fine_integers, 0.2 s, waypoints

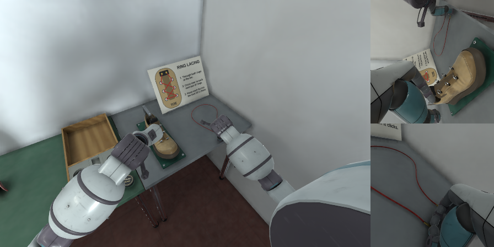R 575 -468 820, 2 -3 -100, 49 -87 3, 0, tips 24 48 134, 28 67 136, 9 54 93. L 604 -40 1005, 71 28 -65, -37 93 0, 7, tips 22 -38 154, 23 -77 155, 8 -55 93. Base. Head -23 45. Camera 122 -32 1536, 65 -28 -71, -40 -92 0
57501,-46807,81950,30090,7862,266,0,2420,4804,13402,2750,6693,13563,853,5434,9274,60417,-3957,100501,-4347,22382,1973,714,2151,-3847,15358,2344,-7741,15480,850,-5461,9322,0,0,0,-4069,7923

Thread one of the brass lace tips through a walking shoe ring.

57479,-46796,81734,30092,7870,230,0,2472,5097,13142,2801,6393,13358,853,5384,9025,60448,-3965,100500,-4346,22383,1975,714,2163,-3847,15363,2383,-7769,15478,849,-5412,9288,10,4,-1,-4051,7933
